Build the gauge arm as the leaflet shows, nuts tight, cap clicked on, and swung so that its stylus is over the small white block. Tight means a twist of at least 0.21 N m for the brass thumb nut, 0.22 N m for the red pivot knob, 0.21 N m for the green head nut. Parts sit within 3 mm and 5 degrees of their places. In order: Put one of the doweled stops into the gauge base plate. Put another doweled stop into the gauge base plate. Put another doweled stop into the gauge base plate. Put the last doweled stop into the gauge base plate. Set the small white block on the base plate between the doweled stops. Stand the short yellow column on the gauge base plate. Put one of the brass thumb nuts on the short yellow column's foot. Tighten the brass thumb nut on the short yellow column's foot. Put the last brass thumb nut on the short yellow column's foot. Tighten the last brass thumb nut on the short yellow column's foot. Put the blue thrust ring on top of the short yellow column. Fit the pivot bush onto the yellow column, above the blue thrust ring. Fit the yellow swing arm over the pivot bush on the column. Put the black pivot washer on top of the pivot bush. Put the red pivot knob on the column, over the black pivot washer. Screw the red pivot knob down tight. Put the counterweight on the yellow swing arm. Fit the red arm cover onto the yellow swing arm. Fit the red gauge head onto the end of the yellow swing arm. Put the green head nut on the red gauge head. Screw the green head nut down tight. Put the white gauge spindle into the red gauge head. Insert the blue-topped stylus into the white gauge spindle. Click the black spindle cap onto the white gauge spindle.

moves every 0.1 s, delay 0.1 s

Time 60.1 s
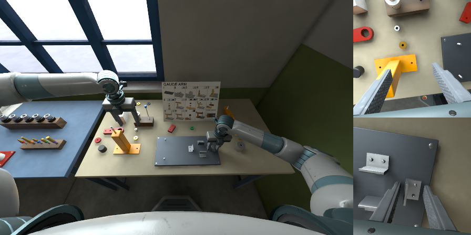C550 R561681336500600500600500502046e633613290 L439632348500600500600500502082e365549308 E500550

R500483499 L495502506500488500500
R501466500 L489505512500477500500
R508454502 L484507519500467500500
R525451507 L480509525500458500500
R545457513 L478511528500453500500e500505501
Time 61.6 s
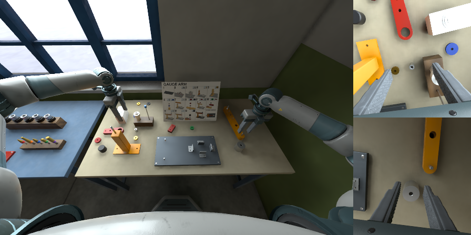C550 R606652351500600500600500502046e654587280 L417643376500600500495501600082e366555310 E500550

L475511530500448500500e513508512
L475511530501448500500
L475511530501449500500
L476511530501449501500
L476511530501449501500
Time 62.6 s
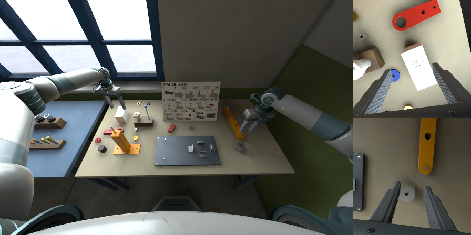C550 R608652351500600500600500502046e655586280 L398653401500600499400500506082e379563321 E500550

hold
L497500502
hold
hold
R500499499
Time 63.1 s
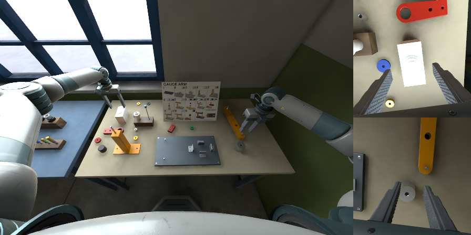C550 R608652351500600500600500502046e655586280 L396654403500600500400500491082e381564322 E500550

hold
L500503499
L500509499
L500519499
L499528499
L499534499
L499535499
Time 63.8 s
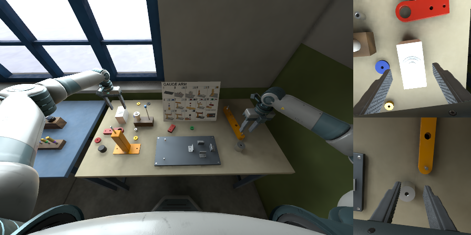C550 R608652351500600500600500502046e655586280 L396658404500600500400500491082e382567322 E500550

L500532499
L500526499
L500517498
hold
L500503499
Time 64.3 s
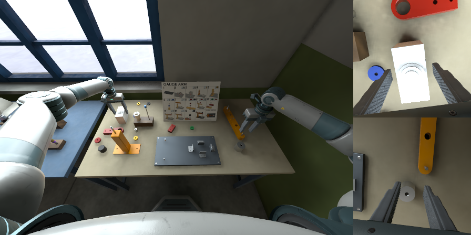C550 R608652351500600500600500502046e655586279 L395671404500600500400500491082e386575323 E500550

hold
hold
hold
L500499498500500500460
L500499498500500500460
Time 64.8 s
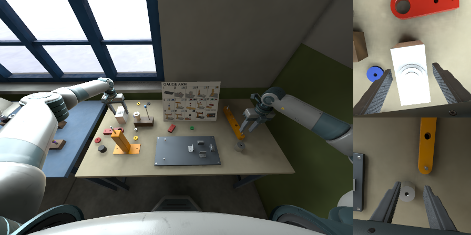C550 R608652351500600500600500502046e655586280 L395672404500600500400500491074e387575323 E500550

L500499498500500500460
L500499498500500500490
L500496499500500500490
L500490499500500500490e503493504
L500478499
L503461497
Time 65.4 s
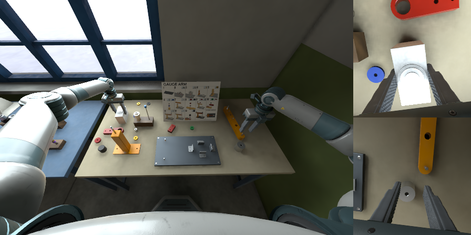C550 R608652351500600500600500502046e655586279 L396671404500600500400500491055e386573323 E500550

L507444495500501500500
L516432491500505500500
L525426487499511500500e485460494
L535427481499516500500e488460496
L543430478499519500500e492460497
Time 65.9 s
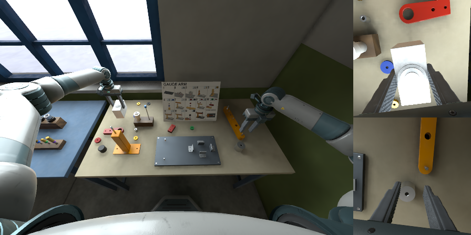C550 R608652351500600500600500502046e655586280 L400651402500600501400500496055e379562321 E500550

L549433475499521500500
L553437474499522499500
L558443471499522499500
L563452469499522499500
L569463466499522500500e516481511
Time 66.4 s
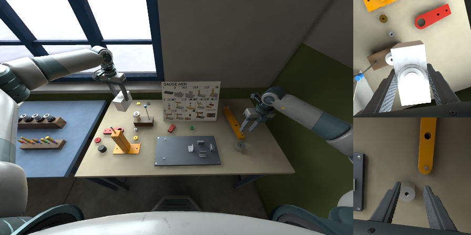C550 R608651351500600500600500502046e655586280 L421622392500600501403500526055e376546319 E500550

L573475465499523500500e522484515
L576487463499523500500
L576499463499522499500
L576509463499522499500
L574516463499522499500
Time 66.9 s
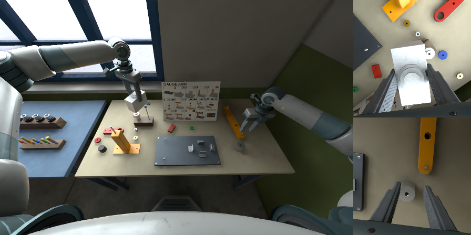C550 R608651351500600500600500502046e654586280 L450615379499600501416499554055e385542325 E500550

L574522463499522499500e543511525
L573526464499522499500e545511524
L572528464500522499500e550514524
L572528465500522499500
L572528464500522499500
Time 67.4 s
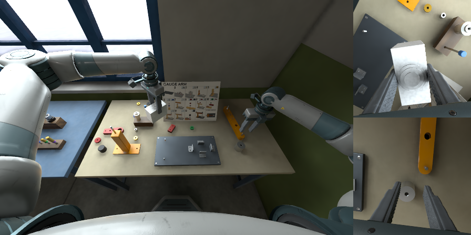C550 R608652351500600500600500502046e654586280 L479625365500600500436500577055e403547335 E500550

L572528464500522499500
L571528464500522500500
L572528464500522500500e568518514
L572528464500522499500
L572528465500522499500
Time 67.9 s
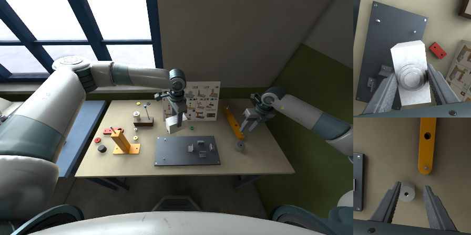C550 R608652351500600500600500502046e654586280 L505635353499600499459500591055e423553341 E500550

L571527465500522499500
L569528465500521499500
L564529468501520499500
L554530472501517499500
L536527481e538518493
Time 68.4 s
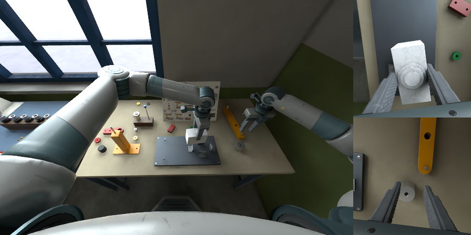C550 R607652351500600500600500502046e654586280 L536648338499600499491501600055e455564341 E500550

L519523490
L506514496
hold
hold
hold
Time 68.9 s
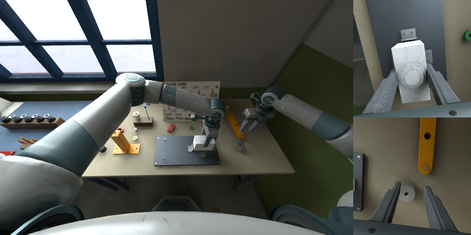C550 R607651351500600500600500502046e654586280 L543655335500600500498500600055e461567340 E500550

hold
hold
hold
L497499499
hold
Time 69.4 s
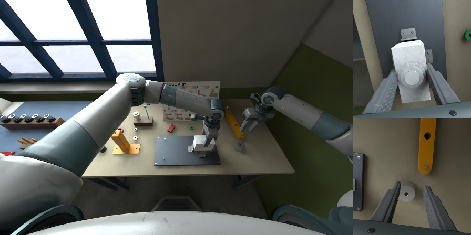C550 R607651351500600500600500502046e654586280 L543655335500600500497500600055e461567340 E500550

hold
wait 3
L499500499
L499502499
L499504499
L500506499
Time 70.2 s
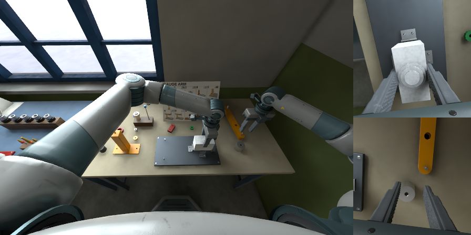C550 R607651351500600500600500502046e654586280 L543656335500600500497500600055e460568340 E500550

L500506499
L499507499
L499507499
L499507499
L499507500
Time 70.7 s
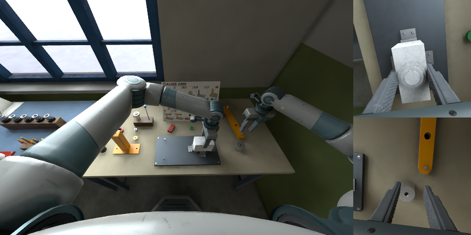C550 R607651351500600500600500502046e654586280 L543659335500600500498500600055e461570339 E500550

L499507500
L499507499
L499506499
L499506499
L499506499
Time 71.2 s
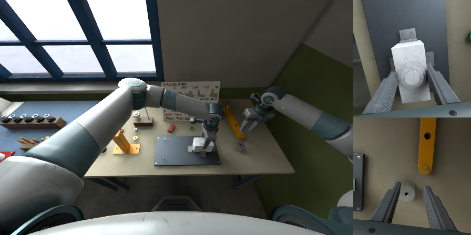C550 R607651351500600500600500502046e654586280 L543662335500600500497500600055e461572339 E500550

L499507499
L499507499
L499507499
L499507499
L499507499
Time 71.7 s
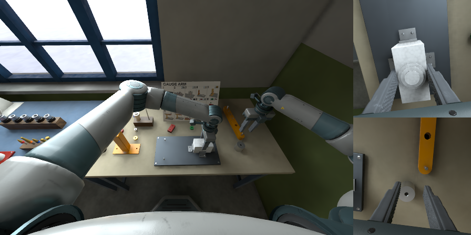C550 R607651351500600500600500502046e654586280 L543665335500600500497500600055e461574339 E500550

L499507499
L499507499
L499508499
L499499499
hold
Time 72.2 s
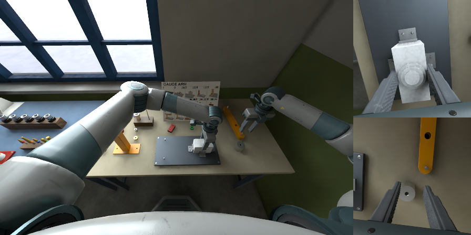C550 R608651352500600500600500502046e654586281 L543666336500600500497500600055e462575339 E500550

hold
hold
hold
hold
L499501499
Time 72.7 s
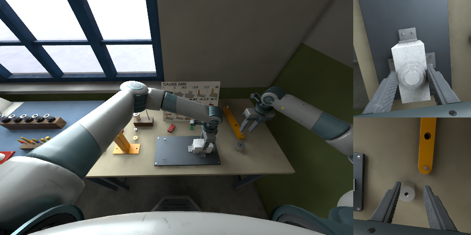C550 R607651351500600500600500502046e654586280 L543666335500600500498500600055e461574338 E500550

L499504499
L499506499
L499507499
hold
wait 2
L499508499
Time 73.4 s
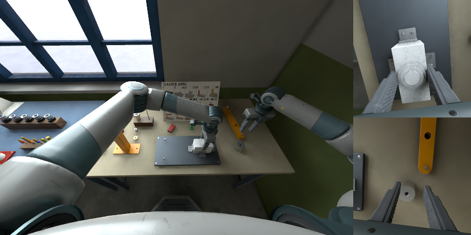C550 R608651352500600500600500502046e654586281 L543666336500600500498500600055e462575339 E500550

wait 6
L499499500
hold
hold
hold
L499500499
hold
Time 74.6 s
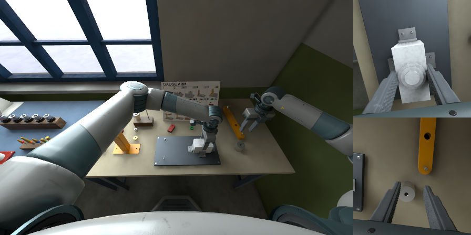C550 R607651351500600500600500502046e654586280 L543666335500600500497500600055e461575338 E500550

L499500499500500500517
hold
hold
hold
L499497498
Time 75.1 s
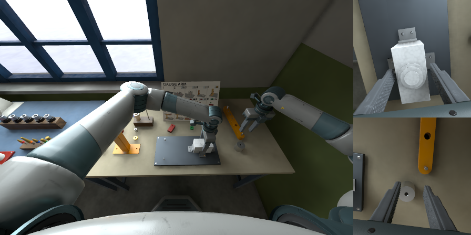C550 R607651351500600500600500502046e654586280 L543666335500600499497501600072e461575338 E500550

L499493498
L497480498
L495459499
L481447499
L459447499500501500500e457464511
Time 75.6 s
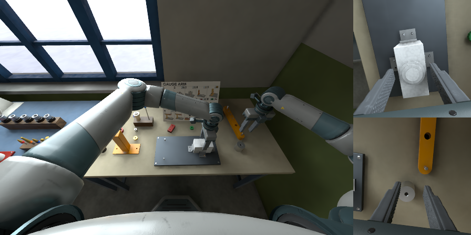C550 R607651351500600500600500502046e654586280 L542659335500600500497500600072e460572339 E500550

L437456499e439469509
L423464500e424471506
L417469500e419476500
L415472500e417477495
L415472499e417476489
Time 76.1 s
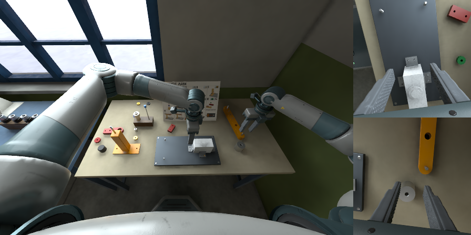C550 R607651351500600500600500502046e654586280 L514641336500600500498500600072e431557342 E500550

L414473499
L414472499
L414473499
L413473499
L414473500
